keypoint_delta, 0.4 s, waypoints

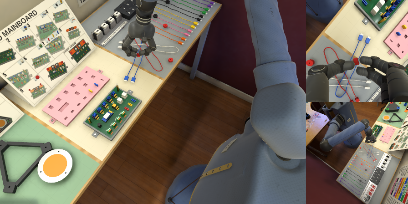R -50 786 731, -16 98 -9, -98 -16 -8, 7, tips 0 -17 159, 15 16 160, -15 9 159. Base. Camera 1618, 2 85 52, 100 -3 0

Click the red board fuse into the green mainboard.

R388524501506500515519505525t500503498i500496498m500500500 B500500500
